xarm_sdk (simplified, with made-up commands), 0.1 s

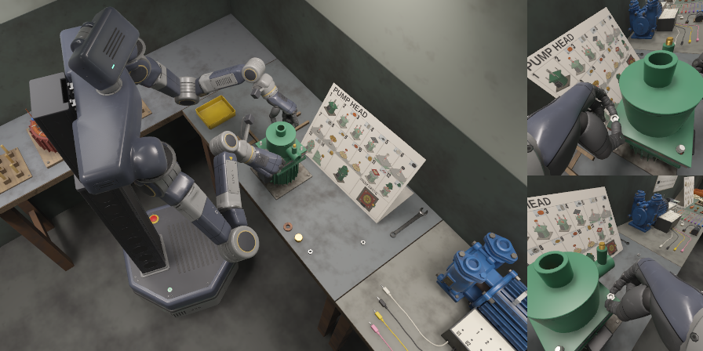R 451 -123 193, 39 32 -86, 67 -74 2, 3, tips 16 34 124, 16 58 125, 6 45 63, -10 43 56, -22 41 51. L 521 4 177, -17 -39 -91, -88 47 -4, 2, tips 18 -34 106, 19 -58 108, 6 -45 64, -10 -43 56, -22 -42 51. Base. Camera 186 -902 1466, 14 50 -86, 95 -31 -3
right.set_servo_cartesian([451.1, -123.4, 193.1, 178.5, -30.3, 42.9])
right.set_gripper_position(25)
right.move_thumb(15.9, 33.6, 124.5)
right.move_index(15.8, 58.1, 125.5)
right.move_middle(6.5, 44.9, 62.9)
right.move_ring(-10.3, 43.1, 56.0)
right.move_little(-21.9, 41.4, 51.1)
left.set_servo_cartesian([520.7, 3.6, 176.9, -177.7, -24.8, -119.0])
left.set_gripper_position(22)
left.move_thumb(17.6, -33.9, 106.1)
left.move_index(19.1, -57.7, 108.4)
left.move_middle(6.1, -45.0, 63.6)
left.move_ring(-9.9, -42.9, 56.2)
left.move_little(-21.8, -41.5, 51.1)
base.move(0.0, 0.0, 0.0)

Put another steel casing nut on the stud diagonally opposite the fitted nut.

right.set_servo_cartesian([451.1, -123.6, 192.6, 178.5, -30.3, 42.9])
right.set_gripper_position(46)
right.move_thumb(15.9, 31.6, 124.5)
right.move_index(15.8, 60.0, 125.5)
right.move_middle(6.4, 44.9, 62.9)
right.move_ring(-10.6, 42.4, 56.5)
right.move_little(-21.5, 41.8, 50.8)
left.set_servo_cartesian([520.4, 3.8, 177.0, -177.7, -24.8, -119.0])
left.set_gripper_position(0)
left.move_thumb(17.5, -36.7, 104.3)
left.move_index(19.8, -52.4, 105.4)
left.move_middle(6.1, -44.2, 63.4)
left.move_ring(-9.9, -42.9, 56.9)
left.move_little(-21.5, -41.5, 51.4)
